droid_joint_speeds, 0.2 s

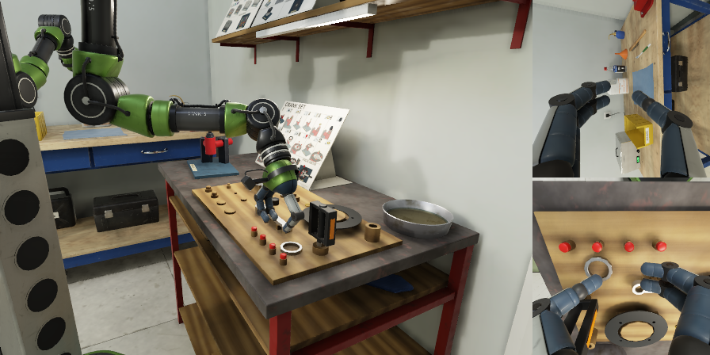R joints 70 -16 105 -35 -70 -114, 132 -531 903, 1 1 -100, 64 77 1, 47, tips 0 -32 129, 12 32 130, -12 31 130. L joints 20 8 124 0 -99 0, 611 413 1241, 90 33 -30, -29 -10 -95, 30, tips 0 24 145, 12 -23 146, -12 -23 146. Torso joints 802. Base. Camera -504 -705 1223, 91 29 -30, 31 -95 1

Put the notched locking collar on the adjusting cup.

[0.22, 0.14, -0.30, 0.06, 0.30, -0.17, 0.63, 0.000, 0.000, 0.000, 0.000, 0.000, 0.000, 0.000, 0.000, 0.000, 0.01, 0.00, 0.00, 0.00, 0.00, 0.00, 0.76, 0.000, 0.000, 0.000, 0.000, 0.000, 0.000, 0.000, 0.000, 0.000, 0.000, 0.000, 0.000, 0.00]
